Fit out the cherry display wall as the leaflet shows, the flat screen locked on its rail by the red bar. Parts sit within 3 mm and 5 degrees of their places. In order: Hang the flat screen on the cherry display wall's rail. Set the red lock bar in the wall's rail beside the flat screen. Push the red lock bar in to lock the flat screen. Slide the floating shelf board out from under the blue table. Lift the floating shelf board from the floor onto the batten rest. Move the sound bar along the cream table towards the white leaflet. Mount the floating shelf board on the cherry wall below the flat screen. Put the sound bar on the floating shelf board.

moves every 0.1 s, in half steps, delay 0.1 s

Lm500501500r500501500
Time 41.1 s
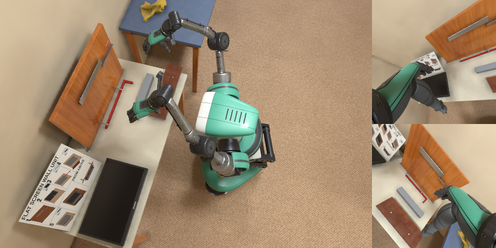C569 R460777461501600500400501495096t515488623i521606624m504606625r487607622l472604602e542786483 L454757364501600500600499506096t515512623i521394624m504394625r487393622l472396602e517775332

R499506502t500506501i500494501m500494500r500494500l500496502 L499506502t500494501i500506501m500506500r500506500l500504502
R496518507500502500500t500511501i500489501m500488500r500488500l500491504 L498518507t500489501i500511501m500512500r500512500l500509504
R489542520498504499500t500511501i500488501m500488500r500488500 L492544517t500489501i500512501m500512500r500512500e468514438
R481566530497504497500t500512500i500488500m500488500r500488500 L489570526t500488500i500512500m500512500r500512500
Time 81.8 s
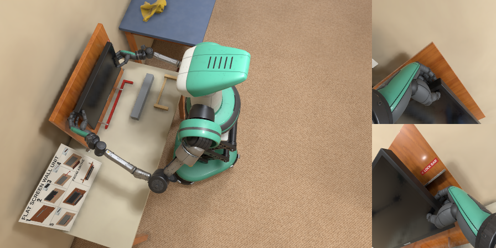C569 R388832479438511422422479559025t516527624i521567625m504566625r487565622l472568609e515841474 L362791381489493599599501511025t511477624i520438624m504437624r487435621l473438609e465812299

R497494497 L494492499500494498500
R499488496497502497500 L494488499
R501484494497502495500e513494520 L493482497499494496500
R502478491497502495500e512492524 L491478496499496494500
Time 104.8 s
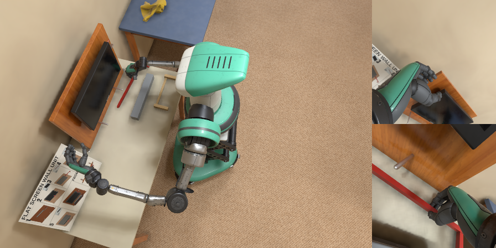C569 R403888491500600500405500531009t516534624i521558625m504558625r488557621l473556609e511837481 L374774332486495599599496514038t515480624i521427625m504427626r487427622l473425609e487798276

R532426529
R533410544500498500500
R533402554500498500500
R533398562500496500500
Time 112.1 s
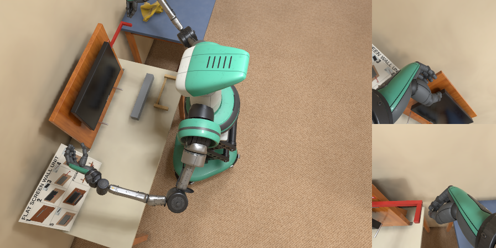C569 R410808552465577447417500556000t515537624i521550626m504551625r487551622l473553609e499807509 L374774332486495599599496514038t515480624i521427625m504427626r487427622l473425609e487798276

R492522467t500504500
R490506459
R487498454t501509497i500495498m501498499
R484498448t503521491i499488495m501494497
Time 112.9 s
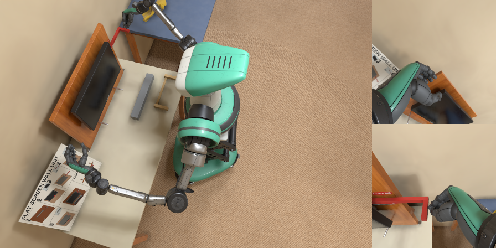C569 R404812532465578448417500556000t514546622i522551626m505549625r487551622l473553609e500817502 L374774332486495599599496514038t515480624i521427625m504427626r487427622l473425609e487797276

R478496423t505529483
R477496429m500491495
R483498446t505525486i497481491m502493497
R489500463t504516491i498486494m501496498
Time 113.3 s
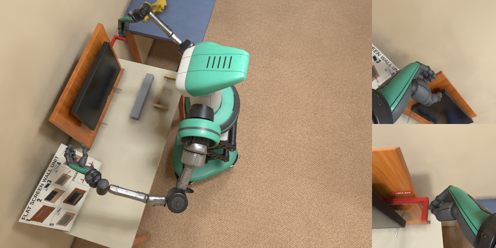C569 R399811516465578448417500556000t514548622i522551626m503548624r487551622l473553609e499822497 L374774332486495599599496514038t515480624i521427625m504427626r487427622l473425609e487798276

R496500482t502508495i499491496m500497499
Rt500500499i499496499m499500500
Rt500495501i500499500m500502501
hold
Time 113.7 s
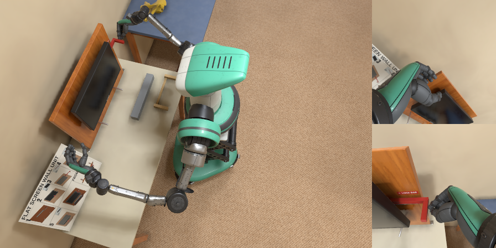C569 R398811513465578448417500556000t514545622i522551626m503549625r487551622l473553609e499823496 L374774332486495599599496514038t515480624i521427625m504427626r487427622l473425609e487798276

R500498500t500498500
R499498494
R495498487
R493498477m500499500
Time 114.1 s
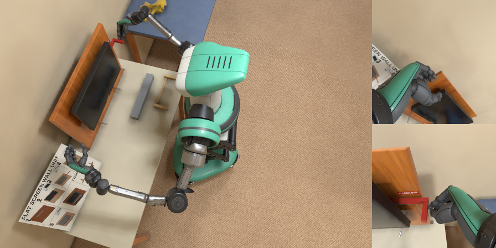C569 R398811512465578448417500556000t514542622i522551626m503550625r487551622l473553609e499823496 L374774332486495599599496514038t515480624i521427625m504427626r487427622l473425609e487798276

R491496471
R490496465i500499500
R489496462t501501500i500498499
R488498460
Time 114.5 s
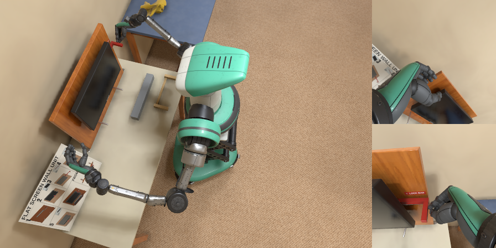C569 R396811507465578448417500556000t514541622i522551626m503550626r487551622l473553609e498824494 L374774332486495599599496514038t515480624i521427625m504427626r487427622l473425609e487798276

R488498458t501502500
R488498460i499499500
R489498462
R493500469
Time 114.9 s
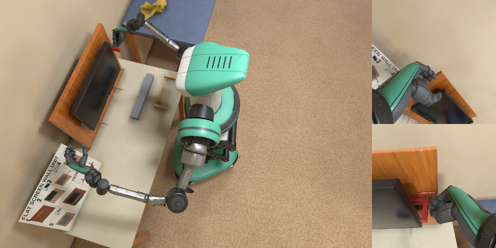C569 R393811497465578448417500556000t514542623i522551626m503550626r487551622l473553609e496825492 L374774332486495599599496514038t515480624i521427625m504427626r487427622l473425609e487798276

R494500475
R496500484i500498499
R498500490
R499500494
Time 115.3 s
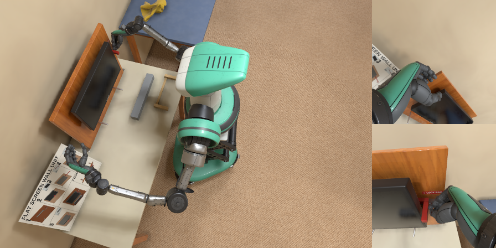C569 R392811493465578448417500556000t514542623i522550626m503550626r487551622l473553609e495826490 L374774332486495599599496514038t515480624i521427625m504427626r487427622l473425609e487798276

Rt501502500
hold
Ri499498499
hold
R505498505i499497499m501499499
R511498510
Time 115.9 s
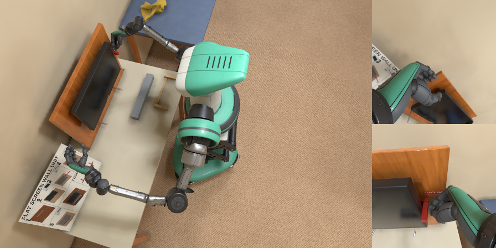C569 R392811492465578448417500556000t514542623i522551625m503550626r487551622l473553609e495826490 L374774332486495599599496514038t515480624i521427625m504427626r487427622l473425609e487798276

R524496513
R537494516
R557494513
R572492508
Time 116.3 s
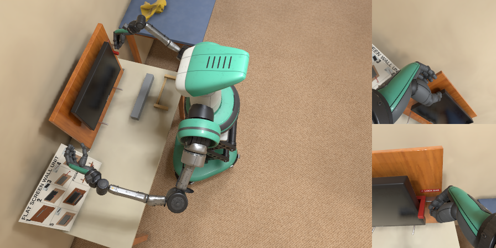C569 R397810495465578448417500556000t514542623i522551626m504550625r487551622l473553609e498827491 L374774332486495599599496514038t515480624i521427625m504427626r487427622l473425609e487798276

R578492500
R573492495500500500500
R554494493
R534496494
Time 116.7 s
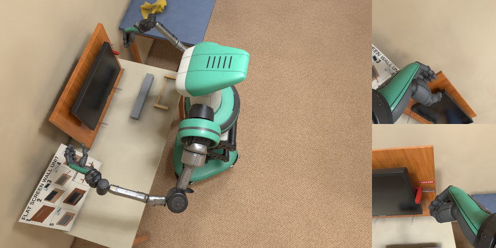C569 R412808495465578448417500556000t514542623i522551626m504550625r487551622l473553609e508831491 L375774332486495599599496514038t515480624i521427625m504427626r487427622l473425609e487798276

R516498496
hold
R500500500
hold
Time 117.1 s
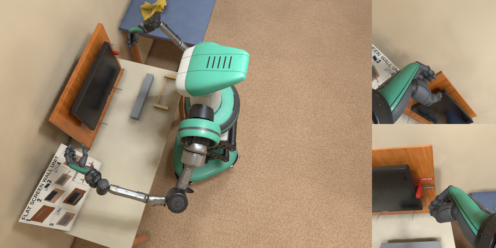C569 R416808494465578448417500556000t514542623i521551626m504550625r487551622l473553609e511832491 L374774332486495599599496514038t515480624i521427625m504427626r487427622l473425609e487798276

hold
B493501499
B482502497
B468503495
B456504494
